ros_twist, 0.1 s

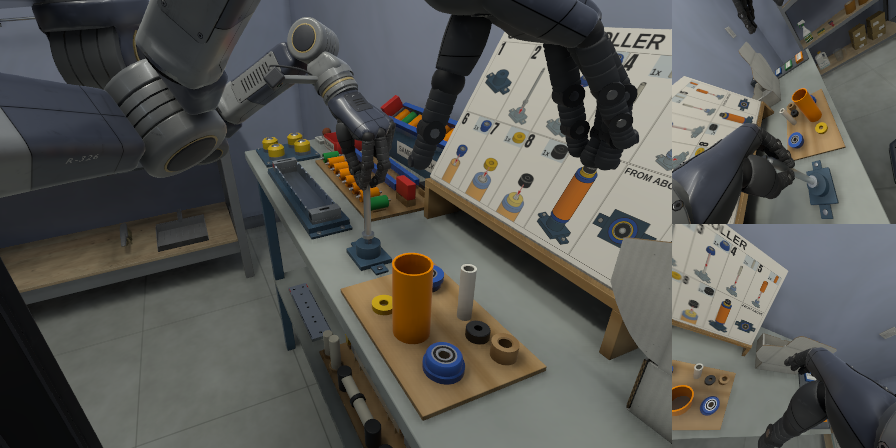R 490 -57 307, 0 0 -100, 100 0 0, 96, tips 15 -12 123, 21 106 124, 4 106 125, -13 107 122, -28 104 102. L 399 275 151, 4 -5 -100, -64 77 -7, 2, tips 15 -38 124, 23 -52 125, 6 -57 125, -10 -43 56, -22 -42 51. Base. Camera 379 -351 412, -4 88 -48, 100 1 -7

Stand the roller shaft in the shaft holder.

right_twist: {linear: {x: 0.000, y: 0.000, z: 0.000}, angular: {x: 0.00, y: 0.00, z: 0.00}}
right_gripper: {position: 0.096}
right_thumb: {thumb_x: 0.000, thumb_y: 0.000, thumb_z: 0.000}
right_index: {index_x: 0.000, index_y: 0.000, index_z: 0.000}
right_middle: {middle_x: 0.000, middle_y: 0.000, middle_z: 0.000}
right_ring: {ring_x: 0.000, ring_y: 0.000, ring_z: 0.000}
right_little: {little_x: 0.000, little_y: 0.000, little_z: 0.000}
left_twist: {linear: {x: 0.002, y: 0.000, z: -0.024}, angular: {x: 0.00, y: 0.00, z: 0.00}}
left_gripper: {position: 0.000}
left_thumb: {thumb_x: 0.000, thumb_y: 0.000, thumb_z: 0.000}
left_index: {index_x: 0.000, index_y: 0.000, index_z: 0.000}
left_middle: {middle_x: 0.000, middle_y: 0.000, middle_z: 0.000}
left_ring: {ring_x: 0.000, ring_y: 0.000, ring_z: 0.000}
left_little: {little_x: 0.000, little_y: 0.000, little_z: 0.000}
cmd_vel: {linear: {x: 0.000, y: 0.000}, angular: {z: 0.00}}
